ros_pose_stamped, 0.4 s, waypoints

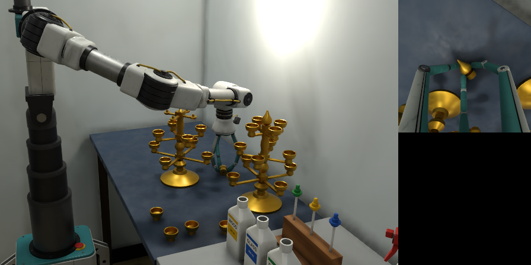R 612 -251 19, 0 0 -100, -3 -100 0, 28, tips 0 -21 198, 20 13 199, -16 6 197. Base. Camera -6 -1597 719, 34 87 -35, 93 -35 2
pose: {position: {x: 0.6119, y: -0.2507, z: 0.0186}, orientation: {x: -1.000, y: 0.015, z: -0.002, w: 0.001}}
gripper: {position: 0.0285}
thumb: {thumb_x: 0.0000, thumb_y: -0.0207, thumb_z: 0.1980}
index: {index_x: 0.0202, index_y: 0.0130, index_z: 0.1986}
middle: {middle_x: -0.0162, middle_y: 0.0058, middle_z: 0.1972}
base: {forward: 0.0000, left: 0.0000, turn_left: 0.000}

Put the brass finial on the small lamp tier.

pose: {position: {x: 0.6118, y: -0.2507, z: 0.0561}, orientation: {x: -1.000, y: 0.015, z: -0.002, w: 0.001}}
gripper: {position: 0.0137}
thumb: {thumb_x: 0.0000, thumb_y: -0.0113, thumb_z: 0.1960}
index: {index_x: 0.0034, index_y: -0.0001, index_z: 0.1928}
middle: {middle_x: -0.0022, middle_y: 0.0053, middle_z: 0.1943}
base: {forward: 0.0001, left: -0.0001, turn_left: 0.000}
